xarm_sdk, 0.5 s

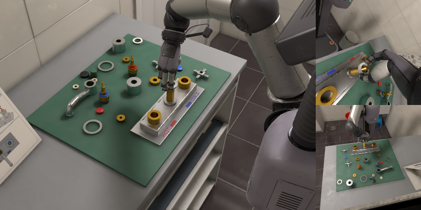R 398 -195 117, 0 0 -100, -7 100 0, 29, tips 12 16 104, 20 58 105, 5 58 105, -9 36 47. Camera 148 544 815, 26 -66 -71, -93 -37 1
arm.set_servo_cartesian([398.1, -194.7, 117.3, -180.0, 0.1, -176.0])
arm.set_gripper_position(307)
arm.move_thumb(12.0, 16.3, 104.2)
arm.move_index(20.1, 58.0, 105.3)
arm.move_middle(4.7, 58.2, 104.9)
arm.move_ring(-8.7, 36.0, 47.3)

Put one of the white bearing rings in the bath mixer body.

arm.set_servo_cartesian([398.0, -194.7, 110.7, -179.9, 0.1, -176.1])
arm.set_gripper_position(150)
arm.move_thumb(13.2, 30.3, 101.6)
arm.move_index(19.0, 49.9, 103.3)
arm.move_middle(5.0, 53.3, 102.9)
arm.move_ring(-8.6, 35.7, 48.0)
